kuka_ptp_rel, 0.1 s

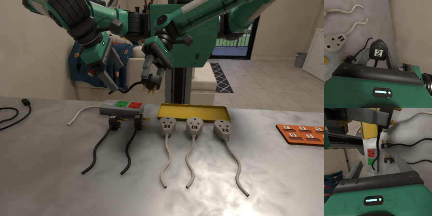R joints 119 50 -117 97 -44 87 -47, 536 -250 215, -33 34 -88, 93 -2 -36, 98. L joints 118 2 -111 111 -127 67 -4, 557 -142 207, 76 -25 -60, 41 -52 75, 49. Torso joints 546. Camera 1086 -104 409, -87 -1 -50, 0 100 -1

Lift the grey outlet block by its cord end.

R: PTP_REL {A1 -0.28, A2 4.86, A3 -0.21, A4 3.96, A5 -1.75, A6 -3.38, A7 -0.40}
R: GRIP(106.5)
L: PTP_REL {A1 0.30, A2 2.47, A3 -0.23, A4 0.99, A5 0.35, A6 -4.41, A7 -3.79}
L: GRIP(39.7)
